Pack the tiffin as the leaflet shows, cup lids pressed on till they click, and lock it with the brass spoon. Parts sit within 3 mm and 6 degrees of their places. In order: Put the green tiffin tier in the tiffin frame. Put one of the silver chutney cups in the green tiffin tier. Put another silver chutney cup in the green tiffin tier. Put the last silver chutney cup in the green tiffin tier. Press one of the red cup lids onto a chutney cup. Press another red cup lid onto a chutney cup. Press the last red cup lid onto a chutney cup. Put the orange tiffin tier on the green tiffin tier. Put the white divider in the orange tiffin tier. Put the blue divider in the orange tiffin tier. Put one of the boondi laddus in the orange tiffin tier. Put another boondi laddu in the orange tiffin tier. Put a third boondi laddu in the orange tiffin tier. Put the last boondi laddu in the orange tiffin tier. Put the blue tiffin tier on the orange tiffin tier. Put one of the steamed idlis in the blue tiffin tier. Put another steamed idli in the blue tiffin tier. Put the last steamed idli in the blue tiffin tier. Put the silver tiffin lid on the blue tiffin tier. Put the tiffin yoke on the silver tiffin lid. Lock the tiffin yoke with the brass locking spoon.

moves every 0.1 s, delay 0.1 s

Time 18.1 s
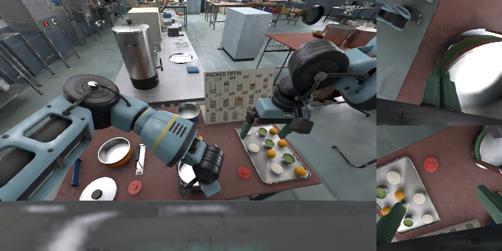C549 R559581313499600500400499500110e629522279 L518634289502600499462502592003e449547311 E500549

L500513500e503507499
L500506500
hold
hold
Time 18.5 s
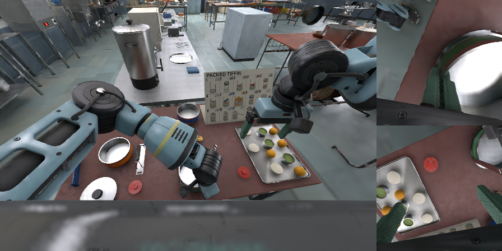C549 R559581314499600500400499500110e629522279 L518639289502600499461501592003e450550311 E500549

hold
L500500500500500500500
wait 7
R501501500500501500460 L500500500500500500540
R504504503500504500500 L500500500500500500540
